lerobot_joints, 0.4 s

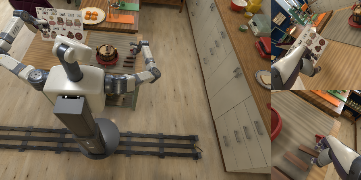R joints 49 46 -46 72 70 -64 12, 640 -323 895, -21 24 -95, 98 12 -18, 20, tips 15 23 124, 15 71 126, 7 44 74, -9 40 66, -22 39 59. L joints 88 65 -75 81 97 -67 -16, 620 400 1122, 0 0 -100, -87 50 0, 16, tips 15 -25 124, 15 -69 126, 6 -44 74, -10 -40 66, -21 -39 59. Torso joints 747. Base. Camera -428 -269 2023, 51 -6 -86, 2 -100 8
{"right_j1.pos": 48.9, "right_j2.pos": 45.9, "right_j3.pos": -46.0, "right_j4.pos": 71.7, "right_j5.pos": 70.1, "right_j6.pos": -63.6, "right_j7.pos": 11.6, "right_grip.pos": 21, "right_thumb_x.pos": 15.4, "right_thumb_y.pos": 22.5, "right_thumb_z.pos": 124.4, "right_index_x.pos": 15.5, "right_index_y.pos": 71.3, "right_index_z.pos": 125.6, "right_middle_x.pos": 6.5, "right_middle_y.pos": 43.6, "right_middle_z.pos": 74.3, "right_ring_x.pos": -9.5, "right_ring_y.pos": 40.2, "right_ring_z.pos": 65.7, "right_little_x.pos": -21.6, "right_little_y.pos": 39.2, "right_little_z.pos": 59.1, "left_j1.pos": 88.0, "left_j2.pos": 65.3, "left_j3.pos": -75.0, "left_j4.pos": 80.5, "left_j5.pos": 96.7, "left_j6.pos": -67.1, "left_j7.pos": -16.1, "left_grip.pos": 17, "left_thumb_x.pos": 15.0, "left_thumb_y.pos": -25.2, "left_thumb_z.pos": 124.3, "left_index_x.pos": 14.8, "left_index_y.pos": -69.0, "left_index_z.pos": 125.6, "left_middle_x.pos": 6.2, "left_middle_y.pos": -43.5, "left_middle_z.pos": 74.2, "left_ring_x.pos": -9.7, "left_ring_y.pos": -40.0, "left_ring_z.pos": 66.0, "left_little_x.pos": -21.5, "left_little_y.pos": -38.8, "left_little_z.pos": 59.5, "t1.pos": 746.6, "forward.pos": 0.0, "left.pos": 0.0, "turn_left.pos": 0.0}

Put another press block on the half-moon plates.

{"right_j1.pos": 48.0, "right_j2.pos": 45.4, "right_j3.pos": -46.1, "right_j4.pos": 70.6, "right_j5.pos": 69.9, "right_j6.pos": -62.3, "right_j7.pos": 10.8, "right_grip.pos": 10, "right_thumb_x.pos": 15.4, "right_thumb_y.pos": 30.3, "right_thumb_z.pos": 124.5, "right_index_x.pos": 15.5, "right_index_y.pos": 63.3, "right_index_z.pos": 125.6, "right_middle_x.pos": 6.5, "right_middle_y.pos": 43.6, "right_middle_z.pos": 74.3, "right_ring_x.pos": -9.5, "right_ring_y.pos": 40.4, "right_ring_z.pos": 65.2, "right_little_x.pos": -21.4, "right_little_y.pos": 39.1, "right_little_z.pos": 59.0, "left_j1.pos": 88.0, "left_j2.pos": 65.3, "left_j3.pos": -75.0, "left_j4.pos": 80.5, "left_j5.pos": 96.8, "left_j6.pos": -67.1, "left_j7.pos": -16.1, "left_grip.pos": 16, "left_thumb_x.pos": 14.5, "left_thumb_y.pos": -24.7, "left_thumb_z.pos": 124.3, "left_index_x.pos": 14.7, "left_index_y.pos": -69.3, "left_index_z.pos": 125.5, "left_middle_x.pos": 5.7, "left_middle_y.pos": -43.2, "left_middle_z.pos": 73.7, "left_ring_x.pos": -9.8, "left_ring_y.pos": -39.9, "left_ring_z.pos": 65.9, "left_little_x.pos": -21.3, "left_little_y.pos": -38.7, "left_little_z.pos": 59.5, "t1.pos": 746.6, "forward.pos": 0.0, "left.pos": 0.0, "turn_left.pos": 0.0}
